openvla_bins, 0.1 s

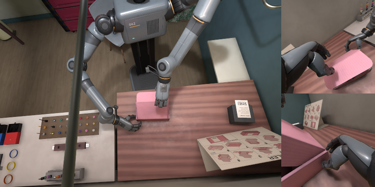R -24 181 1015, 66 -14 74, 58 72 -38, 42, tips 17 17 124, 26 76 125, 6 76 124, -15 76 121. L 97 31 866, -3 37 93, 3 -93 37, 41, tips 17 -18 123, 26 -75 124, 6 -76 124, -15 -76 121. Base. Camera 1858, -10 -34 -94

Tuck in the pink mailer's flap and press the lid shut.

128 128 128 128 128 128 111 128 128 128 128 128 128 128 128 128 128 128 128 110 130 130 130 134 121 110 128 128 128 128 128 128 128 128 128 128 128 128 128 128 128
